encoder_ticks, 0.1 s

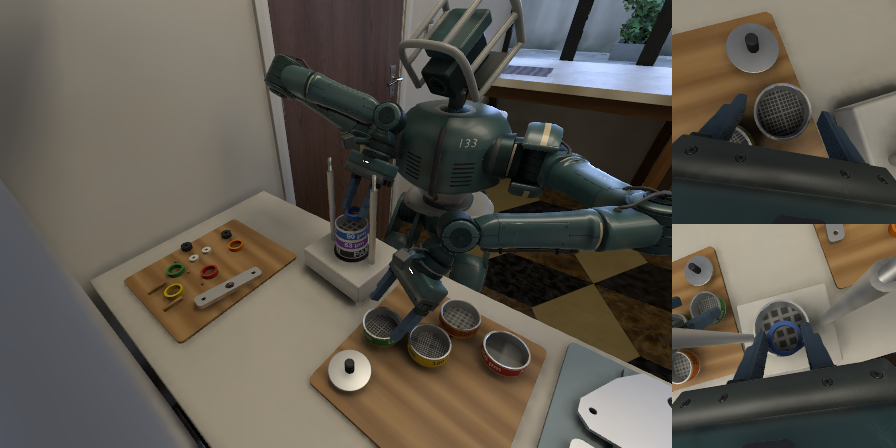R joints 136 32 -104 129 -83 86 110, 376 -116 174, 50 -16 -85, -30 -95 0, 41. L joints 99 34 -98 103 -100 54 30, 534 34 68, 42 -40 -81, -69 -72 -1, 87. Torso joints 242. Base. Camera 914 168 573, -68 -43 -59, -50 86 -4
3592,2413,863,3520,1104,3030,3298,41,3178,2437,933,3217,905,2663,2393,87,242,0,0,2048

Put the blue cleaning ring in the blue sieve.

3579,2418,853,3506,1071,3020,3268,34,3178,2437,933,3217,905,2662,2393,87,242,0,0,2048
